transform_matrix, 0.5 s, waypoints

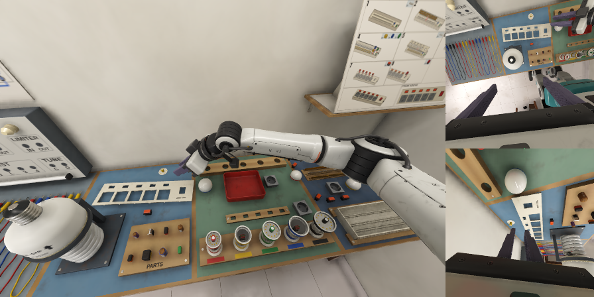R 514 107 126, 28 62 -73, -91 42 1, 25. L 268 350 450, 0 0 -100, 0 -100 0, 128. Base. Head -6 43. Camera 152 -8 550, 73 -7 -68, -10 -99 0
right matrix: -0.312 -0.907 0.282 0.514 -0.663 0.421 0.620 0.107 -0.681 0.006 -0.732 0.126; gripper: 0.025
left matrix: 1.000 0.001 0.001 0.268 0.001 -1.000 0.002 0.350 0.001 -0.002 -1.000 0.450; gripper: 0.128
base: 0.000 0.000 0.000
head: -0.100 0.751

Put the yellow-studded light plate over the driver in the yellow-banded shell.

right matrix: -0.420 -0.738 0.528 0.606 -0.459 0.675 0.577 0.211 -0.783 0.000 -0.622 0.070
left matrix: 1.000 0.001 0.001 0.268 0.001 -1.000 0.000 0.350 0.001 0.000 -1.000 0.450
